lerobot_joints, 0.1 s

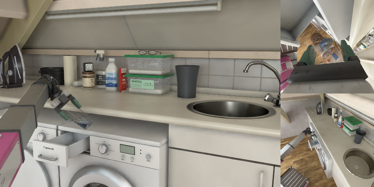R joints 0 101 185 242 -41 -98 -40, 890 -125 958, 0 -66 -75, 54 -64 55, 73. Camera -503 -307 1281, 98 -10 -17, -10 -99 0
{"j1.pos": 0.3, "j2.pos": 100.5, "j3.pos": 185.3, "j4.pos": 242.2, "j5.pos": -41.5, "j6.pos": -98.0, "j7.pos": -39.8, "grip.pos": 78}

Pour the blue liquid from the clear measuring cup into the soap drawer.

{"j1.pos": 0.2, "j2.pos": 99.5, "j3.pos": 184.1, "j4.pos": 240.7, "j5.pos": -42.0, "j6.pos": -97.5, "j7.pos": -39.3, "grip.pos": 72}
